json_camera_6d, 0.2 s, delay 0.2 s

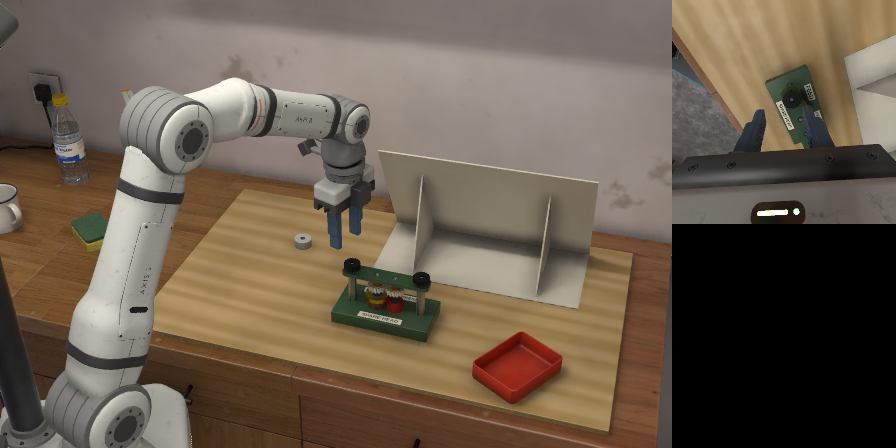R 17 18 1591, 2 83 55, 62 -45 65, 44. Base. Camera 1077, -2 -83 -55
{"arm": {"position": [0.017, 0.018, 1.591], "rotation": [-0.785, -0.328, 0.525, 0.619, -0.446, 0.646], "gripper": 0.044}, "base": [0.000, 0.000, 0.000]}

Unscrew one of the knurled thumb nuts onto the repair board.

{"arm": {"position": [0.025, 0.030, 1.603], "rotation": [-0.159, -0.543, 0.825, 0.987, -0.108, 0.120], "gripper": 0.044}, "base": [0.000, 0.000, 0.000]}
